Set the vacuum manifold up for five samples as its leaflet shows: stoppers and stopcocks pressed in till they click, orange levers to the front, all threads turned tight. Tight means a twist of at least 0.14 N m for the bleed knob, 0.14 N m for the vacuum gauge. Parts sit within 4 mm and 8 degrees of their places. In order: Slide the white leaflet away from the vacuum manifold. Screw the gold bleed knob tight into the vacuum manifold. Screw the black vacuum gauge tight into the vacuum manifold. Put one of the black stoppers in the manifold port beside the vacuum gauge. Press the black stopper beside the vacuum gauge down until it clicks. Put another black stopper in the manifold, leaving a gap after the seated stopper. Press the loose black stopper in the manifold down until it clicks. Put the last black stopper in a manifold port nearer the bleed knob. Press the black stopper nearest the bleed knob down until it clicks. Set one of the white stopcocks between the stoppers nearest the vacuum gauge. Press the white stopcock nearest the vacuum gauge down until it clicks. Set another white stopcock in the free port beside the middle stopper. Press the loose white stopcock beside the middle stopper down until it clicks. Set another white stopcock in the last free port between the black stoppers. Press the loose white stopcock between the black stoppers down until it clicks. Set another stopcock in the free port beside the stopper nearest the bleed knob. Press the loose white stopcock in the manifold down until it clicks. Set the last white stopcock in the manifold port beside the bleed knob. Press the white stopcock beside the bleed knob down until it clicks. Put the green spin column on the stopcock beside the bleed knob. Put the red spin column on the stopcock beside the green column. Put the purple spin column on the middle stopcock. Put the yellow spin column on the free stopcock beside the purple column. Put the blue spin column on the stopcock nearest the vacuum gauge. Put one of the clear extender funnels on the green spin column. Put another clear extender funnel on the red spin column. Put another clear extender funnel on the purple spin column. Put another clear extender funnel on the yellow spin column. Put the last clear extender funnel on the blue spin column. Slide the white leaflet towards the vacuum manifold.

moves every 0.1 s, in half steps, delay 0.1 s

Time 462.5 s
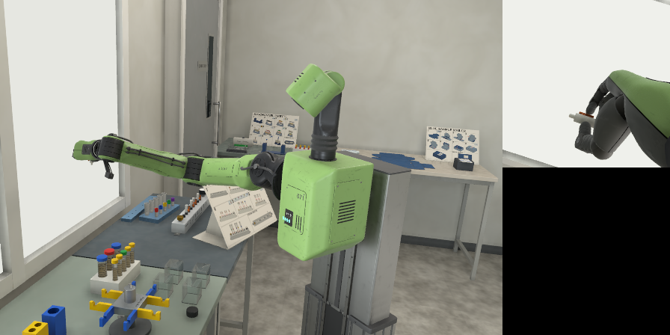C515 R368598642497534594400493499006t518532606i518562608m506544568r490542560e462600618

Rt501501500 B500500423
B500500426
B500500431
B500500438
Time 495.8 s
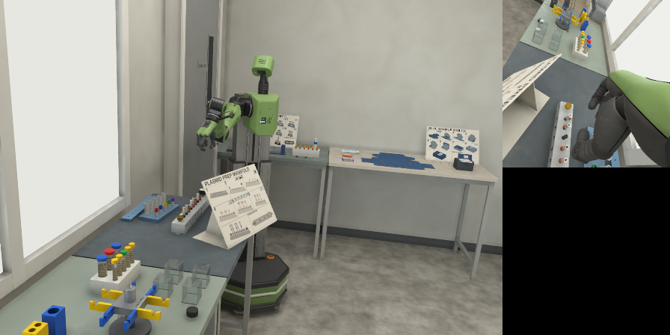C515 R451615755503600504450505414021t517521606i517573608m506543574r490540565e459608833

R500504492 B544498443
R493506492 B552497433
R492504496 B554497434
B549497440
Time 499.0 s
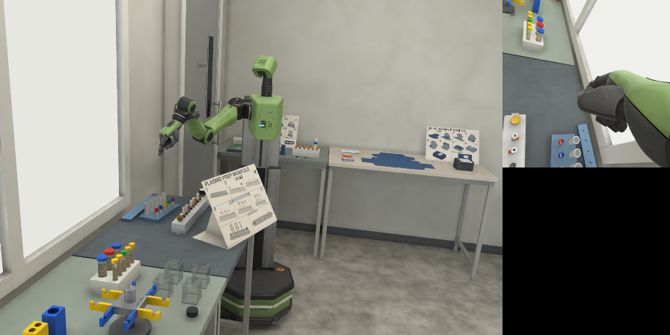C515 R410615746504600504429505430000t533580594i529611621m505540568r490537562e439608820

R504512500t500498500i500499500
R514538501500504500500m500500497
R523564500
R531586501502504499500
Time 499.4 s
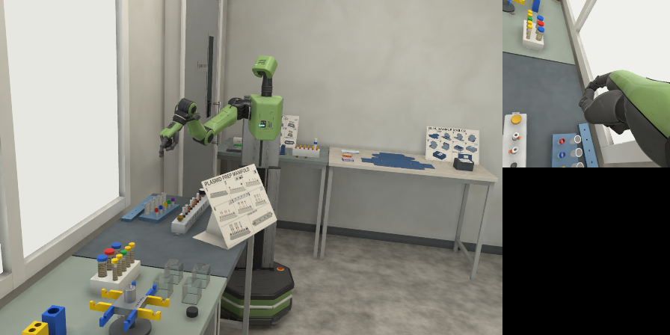C515 R412620746504600503427505431000t533578595i529610621m505540564r490538558e440613822

R535598501
R538602501502500499500
R536602502502498499500
R538602501502494499500
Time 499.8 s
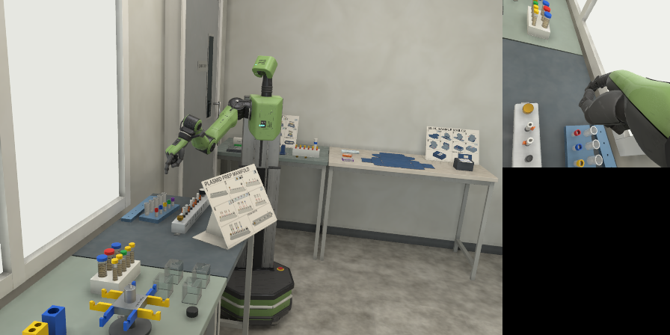C515 R420641746505600505427507432000t533578595i529610621m505540564r490538558e443626827

R535600501502492499500
R535594501502490499500
R528582500500492500500
R517564502500494500500
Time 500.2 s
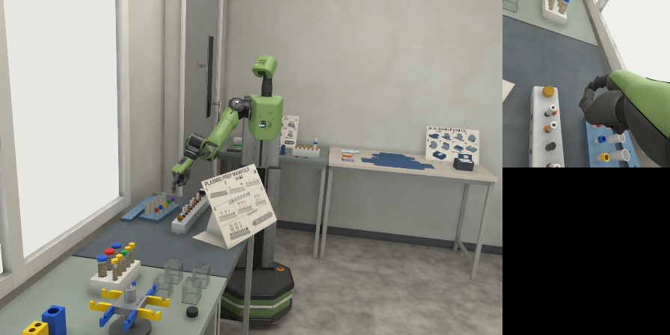C515 R427662746505600506431508428000t533578595i529610621m505540564r490538558e447635832

R507546500500496500500
R503520498
hold
hold
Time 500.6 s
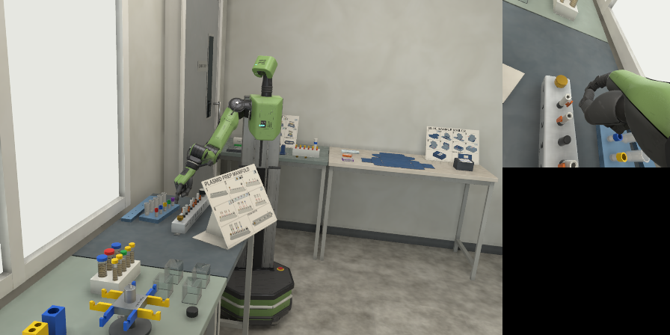C515 R428670746505600506433508426000t533578595i529610621m505540564r490538558e448637834

R509510499500496500500
R517522497500492500500
R518528499500492500500
R512526500
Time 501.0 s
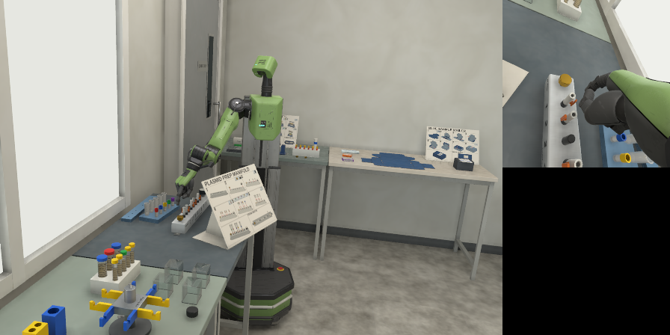C515 R430673746505600506436508424000t533578595i529610621m505540564r490538558e450639834

R505522501500498500500
R504518502500498500500
R503512505
R503504510
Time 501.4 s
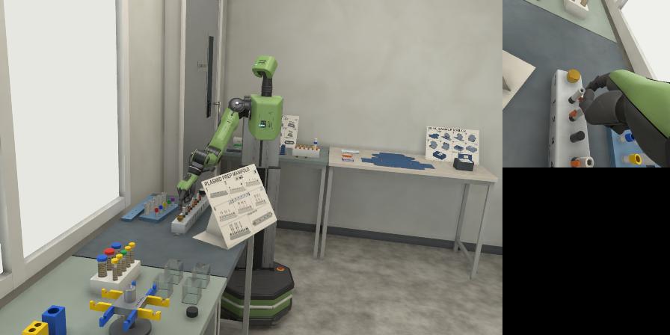C515 R432678746505600507438508422000t533578595i529610621m505540564r490538558e450641836

R504500511500502500500
R504500511
R503500510500502500500
R502498508
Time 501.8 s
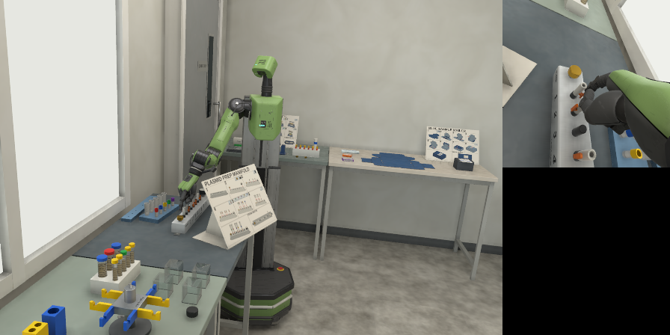C515 R433678749505600507437508423000t533578595i529610621m505540564r490538558e450642838

R503500505
hold
hold
hold
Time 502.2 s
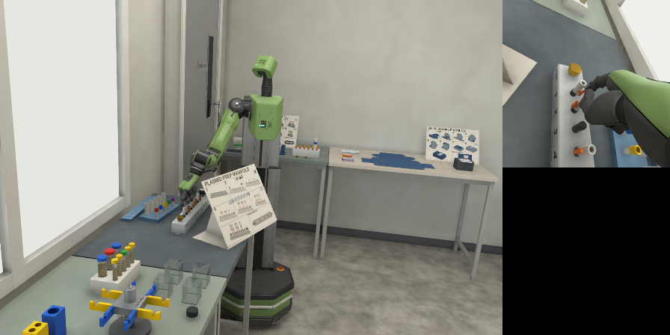C515 R433678750505600506436508423000t533578595i529610621m505540564r490538558e450643838

R505500504
R508500509
R510500510500498500500
R511498507
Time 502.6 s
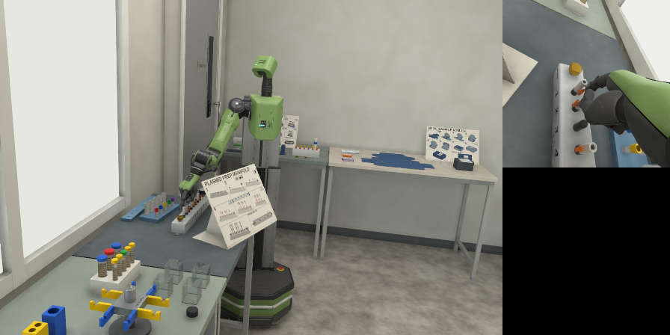C515 R434678751505600506437508423000t533578595i529610621m505540564r490538558e450644840

R512498505500498500500
R513500502500496500500
R514500501500496500500
R513500499500496500500
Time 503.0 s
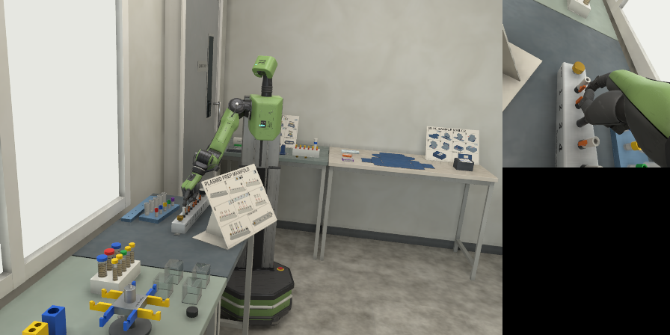C515 R436678752505600506438508422000t533578595i529610621m505540564r490538558e451645840

R511500498500496500500
R509500495500496500500
R506500494500496500500
R506500494500496500500
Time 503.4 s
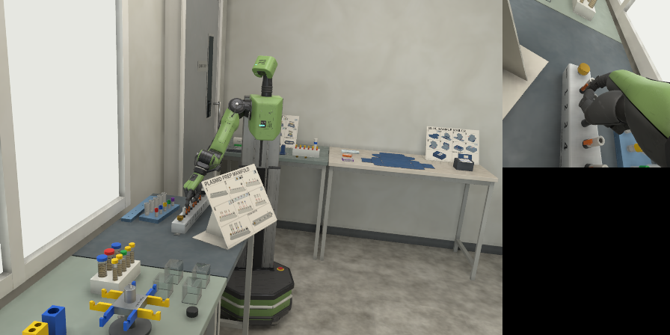C515 R439678751505600506441508420000t533578595i529610621m505540564r490538558e452645840

R504500495
R502500496500498500500
hold
R502498499
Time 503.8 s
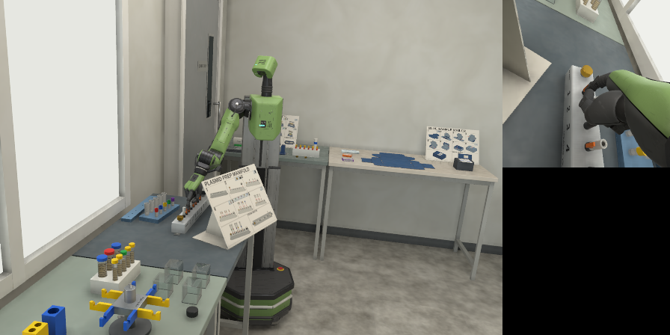C515 R439678750505600507442508419000t533578595i529610621m505540564r490538558e452645839

R501490502
R502482503500502500500
R500474504
R497470499500502500500
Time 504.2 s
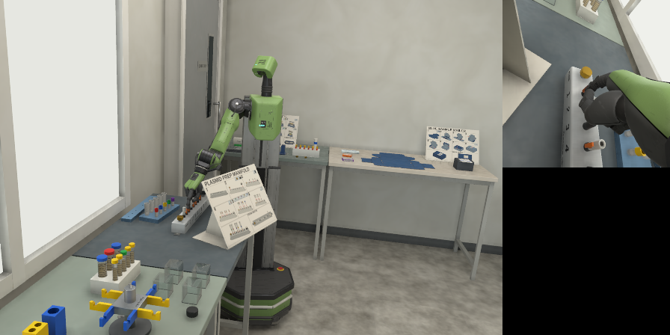C515 R439675751505600507442508419000t533578595i529610621m505540564r490538558e452644839

R490474483498500501500
R480484465497498502500
R475490457495496503500
R474490455495494503500
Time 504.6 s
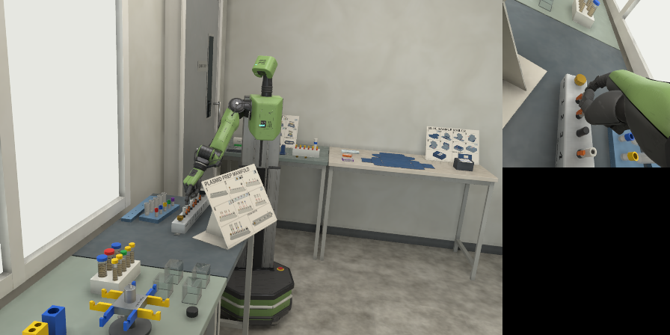C515 R436671746504600505442506419000t533578595i529610621m505540564r490538558e452640834

R476490454495494503500
R476490454495494503500
R475490457495494503500
R477490460495494503500
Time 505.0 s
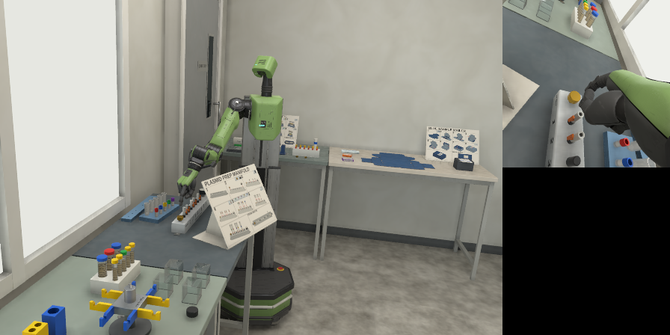C515 R431669736501600502446502416000t533578595i529610621m505540564r490538558e452632827

R486494476
hold
R498500501
hold
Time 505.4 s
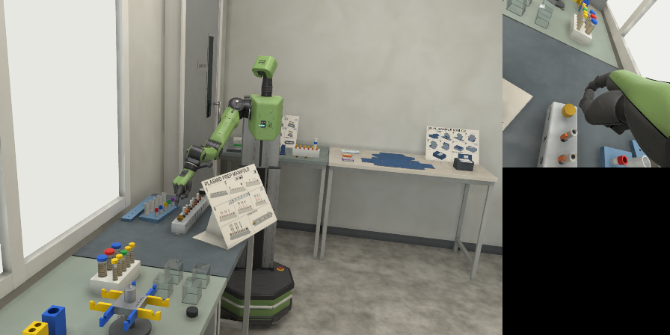C515 R428668731500600500447500415000t533578595i529610621m505540564r490538558e452629825

hold
Rt499494508i498500501m500500501
Rt497473523i494499502m500501504r500500502
Rt490439531i490497502m501502507r500501504
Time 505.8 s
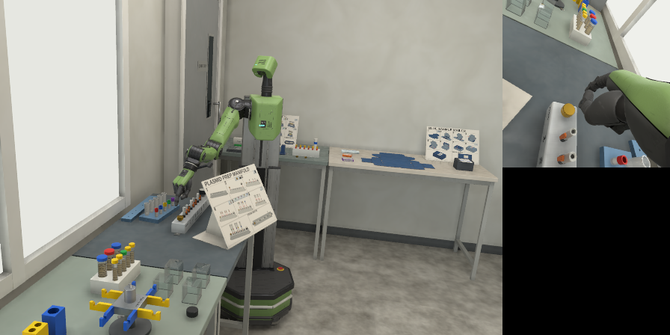C515 R428668731500600500447500415000t532570604i526610622m505540565r490538559e451629825

Rt487424521i491495502m501501506r500502506
Rt486437506i493496501m501503507r500502506
Rt490463496r500502504
Rt495485496
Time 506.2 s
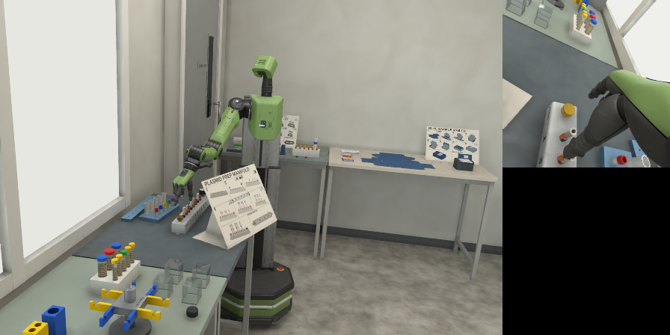C515 R428668731500600500447500415066t517493625i516606624m506543573r490540565e451629825

Ri499500500
hold
hold
Rt500509501i500496501
R503502501t500517502i500489502
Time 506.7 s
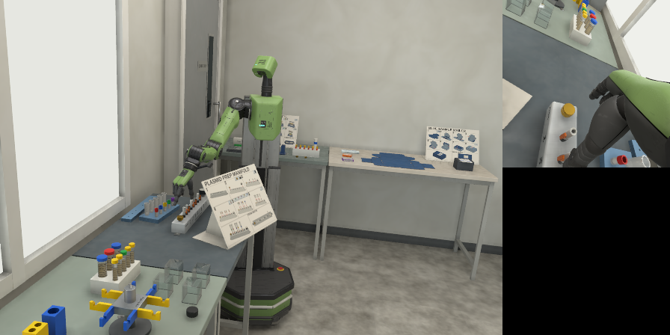C515 R428668731500600500447500415071t515488623i515606624m507544574r490540566e451629825

Rt500516501i500489501
R501502502t500513500i500486500
R500502500t500511500i500489500
R500504500t500514500i500488500
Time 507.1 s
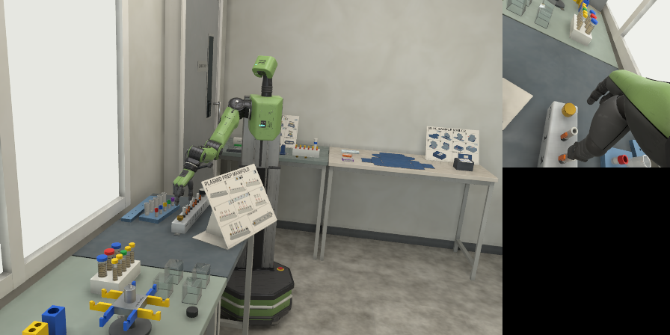C515 R428668732500600500447500415044t515507624i515590625m507544574r490540566e452629825

R501502502t500514500i500487500
R501502502i500488500
R501502502t500508500i500488500
Rt500502499i500495499
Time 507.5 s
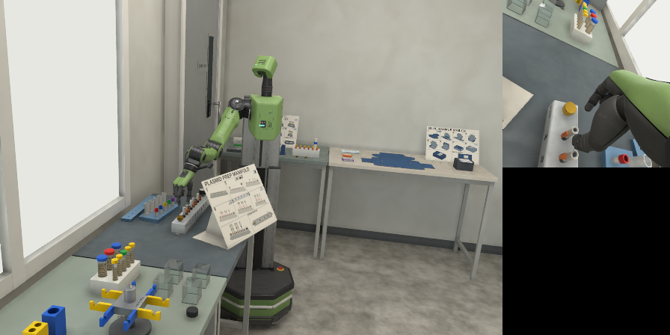C515 R428669732500600500447500415022t515522625i515574625m507544574r490540566e452630825

R503502501t501519495i502481495m500500498r500500498
R503502501t500501500i500498500m500499500r501500500
Rt501515496i502485496m500500498r500500499
R501502502t499493502i498506502m500500501r500500501
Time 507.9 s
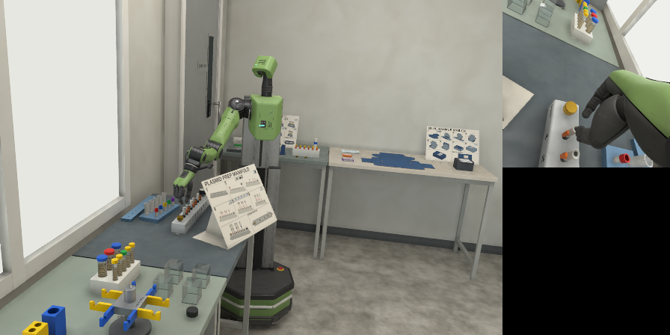C515 R429669732500600500447500415007t516531623i516563624m507543574r490540565e452630826

Rt501509498i501492498m500500499r500500499
R501504502t499491503i498509503m500500501r500500501
hold
hold
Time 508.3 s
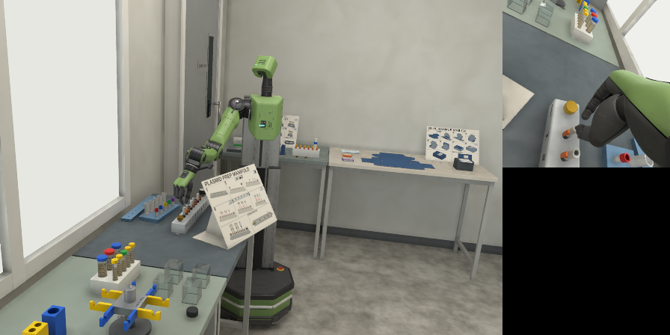C515 R429670732500600500447500415009t515530624i515565625m507544574r490540566e452630826

R503502501t500497500
Ri500501500
R501504502
hold
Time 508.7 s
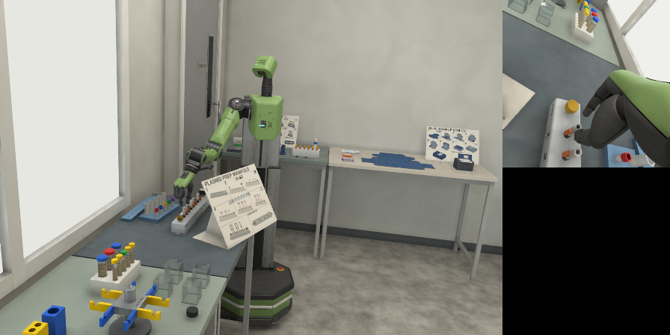C515 R429671732500600500447500415013t515527624i515567626m507544574r490540566e452631826

R500502500
R500504500
R501512502500498500500
R501522502
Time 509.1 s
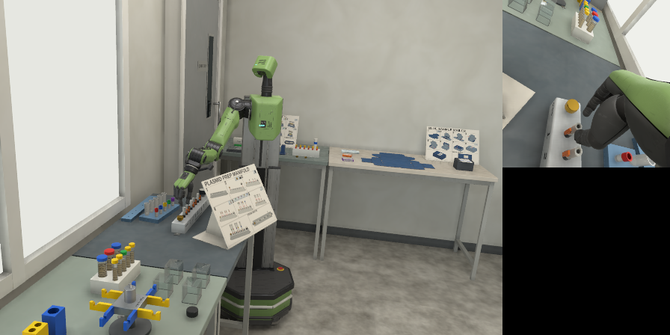C515 R429672732500600500447500415014t515527624i515567626m507544574r490540566e452631827

R500528500500498500500
R499528498500498500500
R501518495500498500500
R505506493500496500500
